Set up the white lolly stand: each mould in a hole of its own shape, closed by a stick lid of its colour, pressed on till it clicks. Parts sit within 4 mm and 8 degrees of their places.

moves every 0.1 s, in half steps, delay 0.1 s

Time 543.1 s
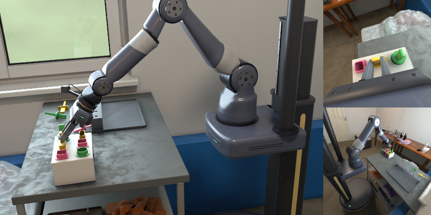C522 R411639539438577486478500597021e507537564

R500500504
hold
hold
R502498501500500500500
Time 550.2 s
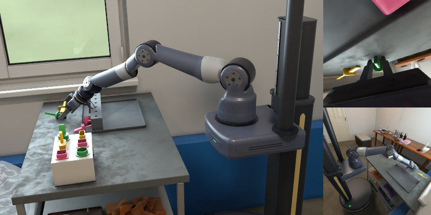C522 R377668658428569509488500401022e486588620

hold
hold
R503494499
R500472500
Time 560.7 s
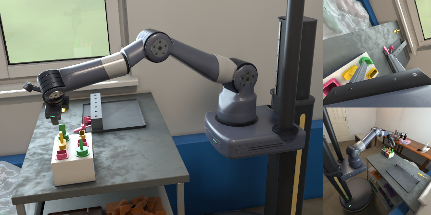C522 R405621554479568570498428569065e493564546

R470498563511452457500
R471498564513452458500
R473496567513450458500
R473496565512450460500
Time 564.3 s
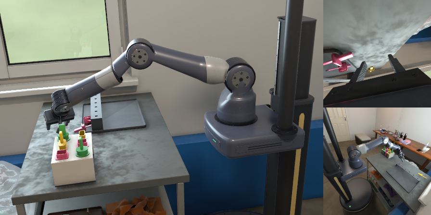C522 R385658613466570563412500452065e480578580

B495452501
B495444501
B495440500
B494438500
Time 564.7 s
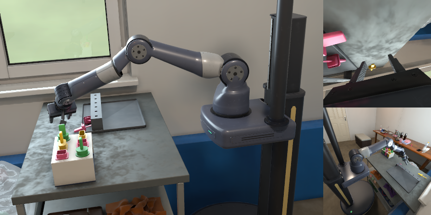C522 R383658634466570563412500452065e477578600

B494437501
B494439501
B495445500
B496454500
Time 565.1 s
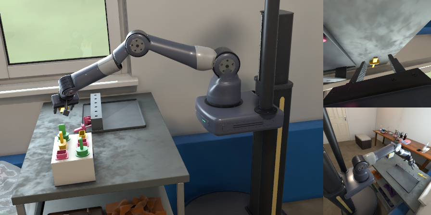C522 R380658657465570562413500451065e474578627

B497463501
B498475500
B499486500
hold
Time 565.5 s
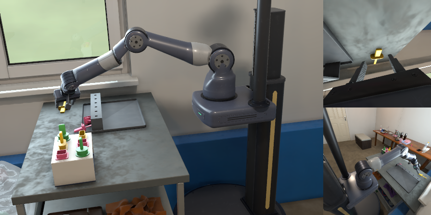C522 R377659677465570562413500451065e472578643

hold
hold
hold
R501500503500500500507
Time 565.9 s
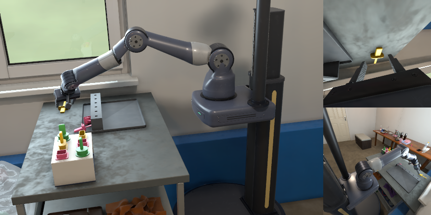C522 R377659678465570562413500451065e472578644

R502512510502506501500
R504524521502510501500
R497532527502508501500
R490530528
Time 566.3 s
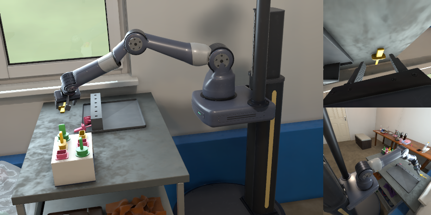C522 R377661680468570564411500455072e471582645

R492524525
R494516519
hold
hold
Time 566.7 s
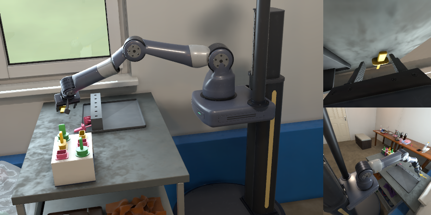C522 R376666685469569565410501456072e470589647

hold
R502498501
R502498501500502500460
R502498501500502500460
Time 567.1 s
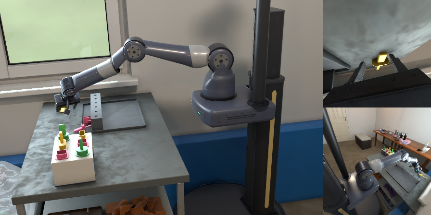C522 R375667685469569565410500456072e470589647

R502498501499500502460
R502498501499500502460
R502498501500500500460
R503500499500500500460
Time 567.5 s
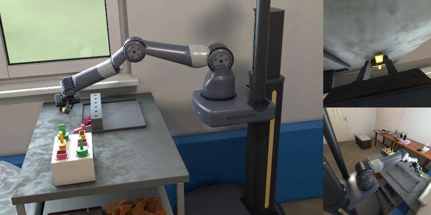C522 R375667685469569565410500457036e470589647

R502498501500500500500
hold
hold
hold
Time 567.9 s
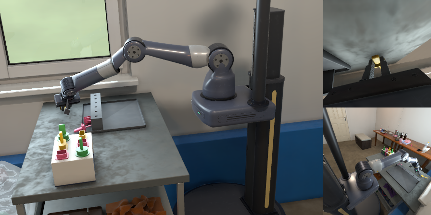C522 R375667685469569565410500457019e470590647

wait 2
R496484479496504509500
R491470453492508520500
R489460428486514533500
R490456414481518540500
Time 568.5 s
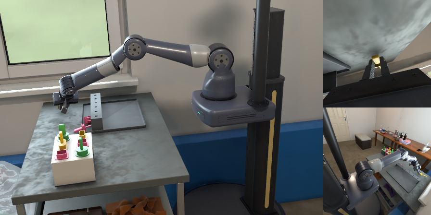C522 R374664680465569564409492460018e470587645

R493452402476518542500
R496454399474518541500
R500454396472518542500
R505456398470516542500
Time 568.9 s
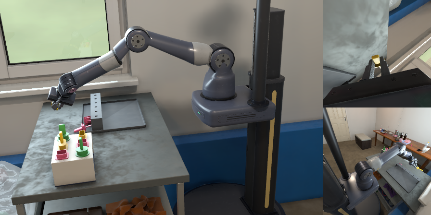C522 R372655660452566559412458476018e474576636

R509456400467516538500
R514456398463516537500
R520458400462516534500
R525458398458514533500
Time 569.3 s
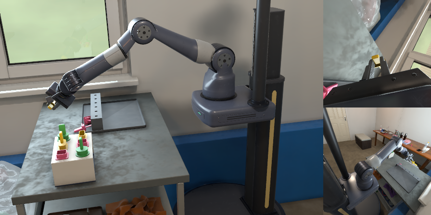C522 R374644634438562548430428503018e479566627

R530460400457514532500
R535462404455514529500
R539462406455512525500
R544462404451512523500
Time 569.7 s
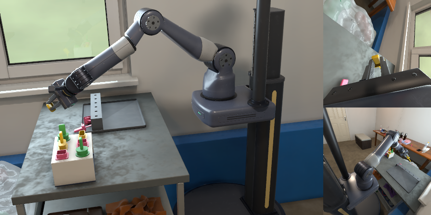C522 R380637615429560537448420530018e487556619

R549464408450512521500
R554466412450512516500
R558466411449512514500
R564468414447512513500
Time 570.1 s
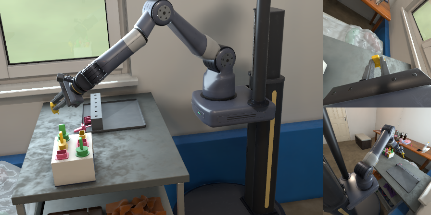C522 R391628591421559520466433566018e497547614

R569470416446512510500
R574470420446512506500
R578470422445512501500
R579474429446510499500
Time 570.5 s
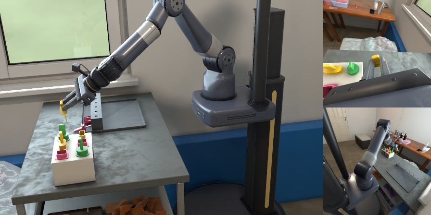C522 R404623575418558505476459588018e507539611

R575478440451508497500
R565484453458508496500
R542498472474506496500
R520510489488502497500
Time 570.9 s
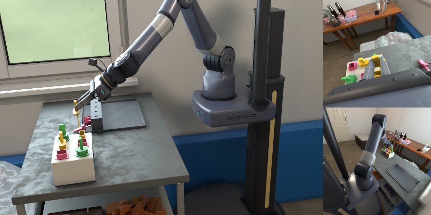C522 R422618560419558489483496598018e517532611

R505510498
R501504503
hold
hold
hold
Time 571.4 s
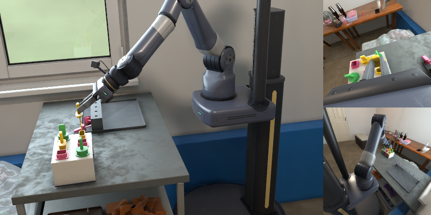C522 R423620559419558487483499599018e518532610

hold
hold
R500498504
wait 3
R504516500
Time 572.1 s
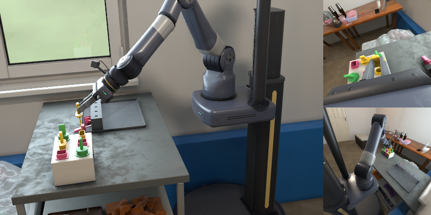C522 R423620559419558487483499599018e518532610

R505536498
R503552497
R502560501
R501554503
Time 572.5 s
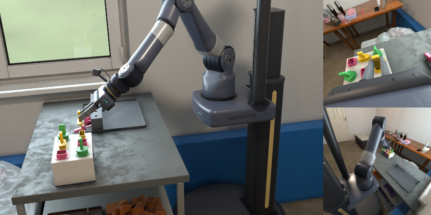C522 R423629558419558487483499599019e515535607

R501540503
R503524503
R503516503
R501516503
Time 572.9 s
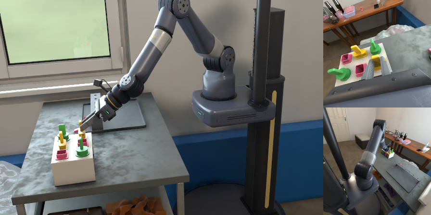C522 R423637558419557487483499599020e512540604

R500520504
R502524505
hold
R502514505
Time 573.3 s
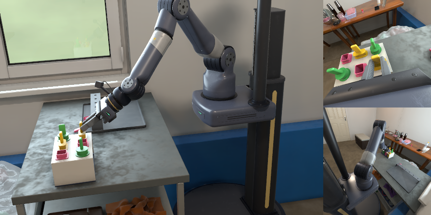C522 R423638558418555486483499599020e511541603

R500502504
R500500504
hold
R502500505
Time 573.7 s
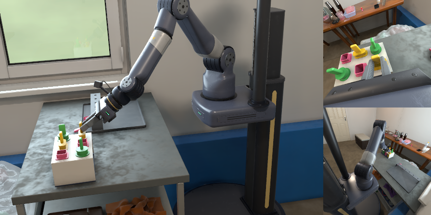C522 R423638558419557487483499599021e511541603

hold
R502500505500500500518
hold
hold
hold
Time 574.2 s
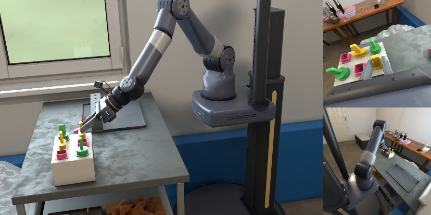C522 R423638558419557486483499599028e511541603

R503494503
R521482507
R539468510
R537458511502502501500
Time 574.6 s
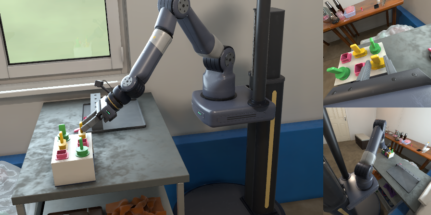C522 R424638559419557487483499599039e513539604

R518458514503504499500
R487466531506510500500
R460476550511516500500
R441488569516522498500
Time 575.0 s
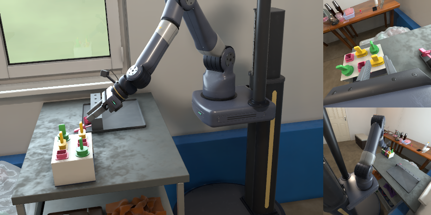C522 R428629563419557491487496599039e518533608

R435498584518528492500
R438508591521528487500
R445514596520528482500
R455520598519526475500
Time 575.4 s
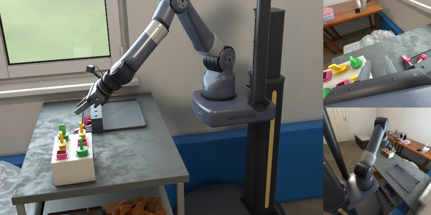C522 R417628577421561511503485599039e511537610

R464526598515524469500
R474532595510520461500
R482536590506514455500
R490536576496508451500
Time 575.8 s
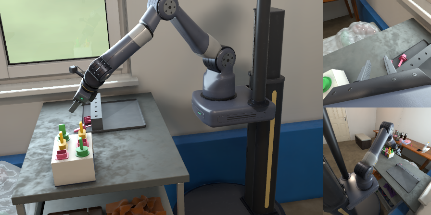C522 R407634601444575535517469594039e500543615

R496536561489502448500
R498530547478492448500
R498526532470484453500
R496524520465480460500
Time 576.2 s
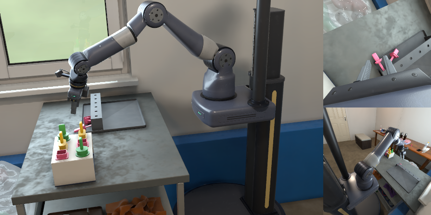C522 R405642615478593528506472596039e490551623

R496530509463478470500
R498546506473482482500
R498558504484490491500
R500550500
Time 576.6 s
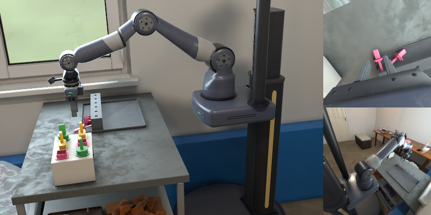C522 R404650617499600503487497599039e481560632

R502532501
R503516499
hold
R502500501
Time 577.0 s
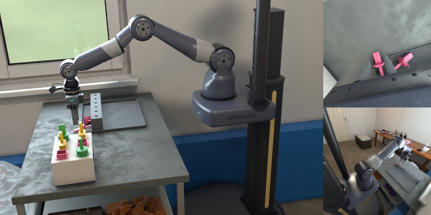C522 R404658617500600500486500599039e479564632

hold
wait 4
R503500499
hold
hold
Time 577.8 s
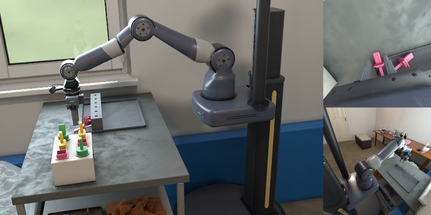C522 R404658617500600500486500599039e479564632

hold
R498498499501500492500
R496498498502500484500
R496502498502500479500
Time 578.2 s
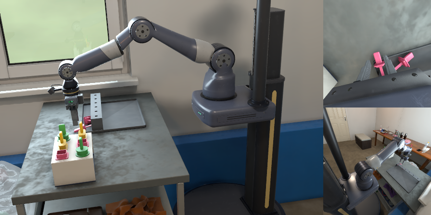C522 R404658617502600500486500599039e478566632

R498506499502500479500
R504526502502498486500
R508544501501498492500
R510542502
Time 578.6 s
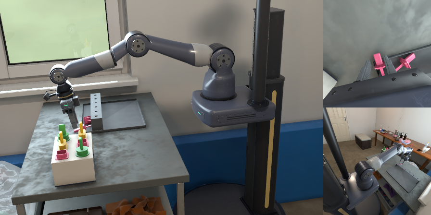C522 R403663616517599502485500599039e473580631

R508532501
R506514502
hold
hold
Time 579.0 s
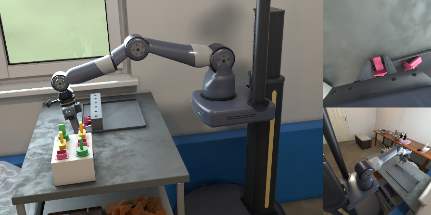C522 R405668617518598502485500599039e473583631

hold
R502498501500500500461
hold
hold
hold
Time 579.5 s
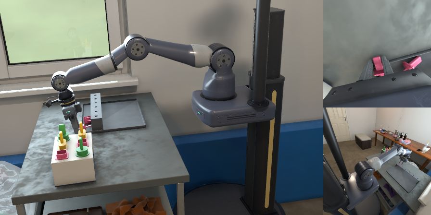C522 R405668617518598502485500599024e473583631

hold
hold
R500496500
R497486501501500503500
R496476500500498504500
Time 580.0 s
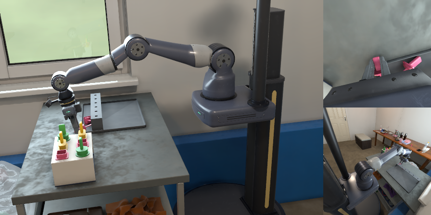C522 R404668617518598502485500599019e473583631

R492478499498490506500
R490486498498484506500
R487490499500480506500
R488490497500480506500
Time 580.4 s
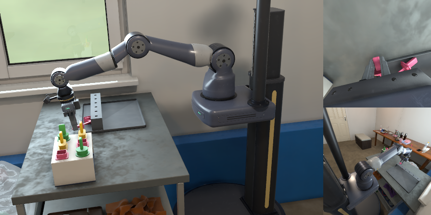C522 R403664616514599503478500598019e473581630

R488490497498480506500
R486490498498480506500
R485492500497480507500
R486492498497480507500
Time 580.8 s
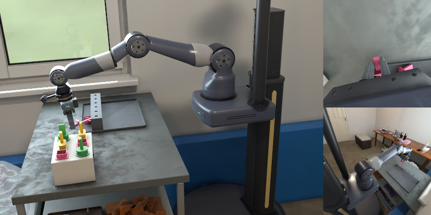C522 R399663616509599504464500593019e473581630

R487490499497480507500
R487492499497480507500
R492494499498488506500
hold
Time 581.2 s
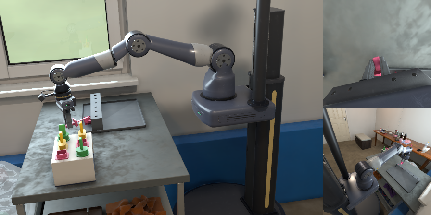C522 R396661615503600502450500586019e474580630

hold
hold
R504472502500498500500
R509444499500494500500
R530430491500482500500
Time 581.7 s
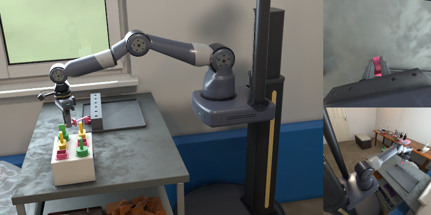C522 R396659615503600502448500585019e474578630

R551436480501468498500
R572450471503452497500
R587468467505440498500
R597482464504436500500
